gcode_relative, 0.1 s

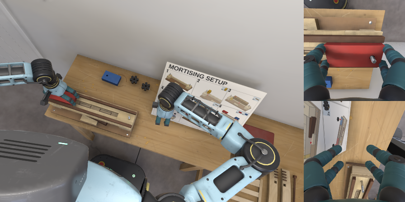R 404 -160 931, 0 0 -100, -99 -17 0, 45, tips 19 -31 131, 19 31 131, -19 31 131, -19 -31 131. L 352 290 903, 0 2 -100, -1 100 2, 104, tips 19 60 132, 19 -60 132, -19 -61 132, -19 60 132. Base. Camera 124 -131 1757, 37 4 -93, 30 -95 8

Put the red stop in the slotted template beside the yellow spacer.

T1 G91 G1 X0.0 Y0.0 Z0.0 A0.0 B0.0 C0.0 S45.7
T2 G91 G1 X0.0 Y0.0 Z0.0 A-0.2 B0.0 C0.0 S90.4
T2 M100 (thumb) 0.0 12.5 -1.0
T2 M100 (index) 0.0 -19.5 -0.5
T2 M100 (middle) 0.0 -19.0 -0.5
T2 M100 (ring) 0.0 19.0 -0.5
